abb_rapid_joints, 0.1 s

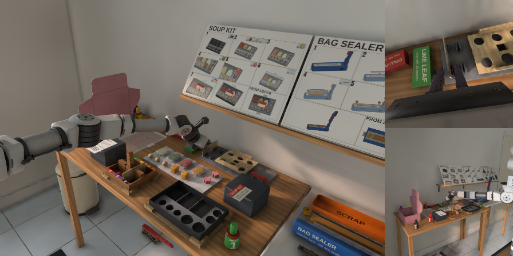R joints -5 82 99 41 109 39 149, 1046 -230 50, 64 -21 -74, -29 -96 2, 24. Torso joints 638. Base. Camera 68 -587 660, 82 35 -44, 41 -91 3
MoveAbsJ [-5.1,82.4,98.7,41.2,108.5,39.4,148.8], vmax, fine, tool0;
g_MoveTo 24.0;
Set_torso [638.1];
Set_base [0.0,0.0,0.0];

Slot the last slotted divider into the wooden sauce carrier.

MoveAbsJ [-5.4,82.4,98.7,41.6,108.6,39.4,148.6], vmax, fine, tool0;
g_MoveTo 0.0;
